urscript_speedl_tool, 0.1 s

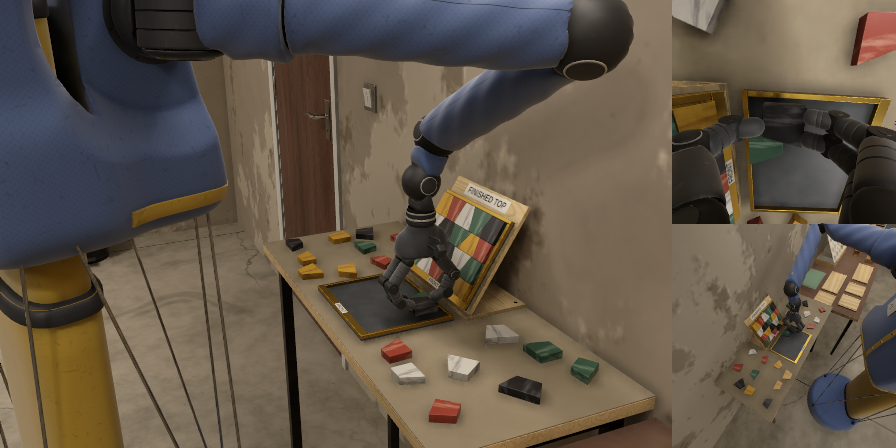R 153 628 1279, 0 100 0, -94 0 -35, 44, tips 0 -35 159, 15 32 160, -15 32 160. Base. Camera 669, -1 33 94, 100 4 0

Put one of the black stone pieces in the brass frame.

speedl(in_tool([0.001, 0.007, 0.047, 0.00, 0.00, 0.00]), a=5)
rq_move(205)
set_thumb([0.000, 0.000, 0.000])
set_index([0.000, 0.000, 0.000])
set_middle([0.000, 0.000, 0.000])
set_base([0.000, 0.000, 0.00])
